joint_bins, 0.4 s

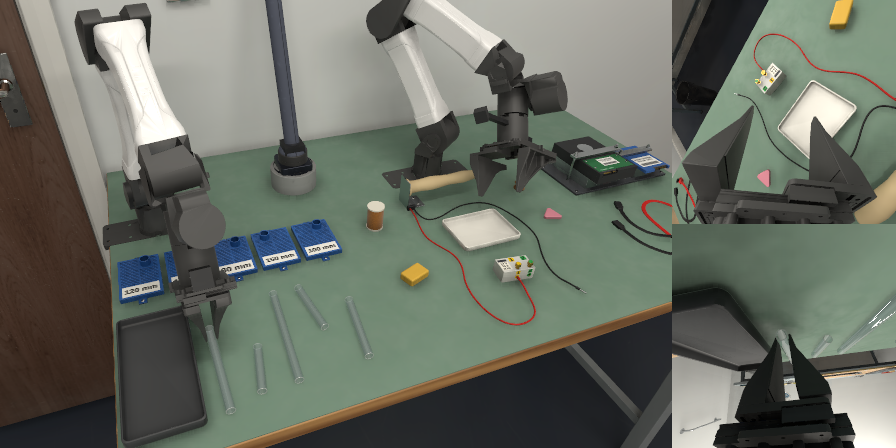R joints 11 0 132 17 95 7, 388 -248 21, 52 1 -85, -3 100 -1, 13. L joints -36 -33 148 39 54 81, 301 306 107, 63 -27 -73, -76 -40 -51, 75. Camera 934 -261 618, -74 29 -60, 35 94 2

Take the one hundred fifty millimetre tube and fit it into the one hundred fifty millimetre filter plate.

136 88 124 166 108 129 9 177 101 134 142 110 101 221
